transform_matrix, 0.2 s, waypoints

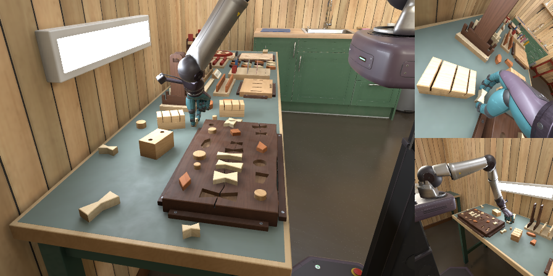R 591 -194 27, 1 0 -100, 4 -100 0, 30, tips 15 25 124, 24 70 125, 6 70 125, -10 41 57, -22 41 52. Base. Camera 354 763 429, 18 -88 -43, -98 -19 -1
matrix: 0.999 0.040 0.006 0.591 0.040 -0.999 0.002 -0.194 0.006 -0.002 -1.000 0.027; gripper: 0.030; thumb: 0.015 0.025 0.124; index: 0.024 0.070 0.125; middle: 0.006 0.070 0.125; ring: -0.010 0.041 0.057; little: -0.022 0.041 0.052
base: 0.000 0.000 0.000

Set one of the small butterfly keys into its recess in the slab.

matrix: 0.992 0.127 0.005 0.580 0.127 -0.992 0.003 -0.190 0.005 -0.002 -1.000 0.058; gripper: 0.015; thumb: 0.015 0.032 0.123; index: 0.023 0.065 0.124; middle: 0.006 0.067 0.124; ring: -0.010 0.043 0.056; little: -0.021 0.041 0.051
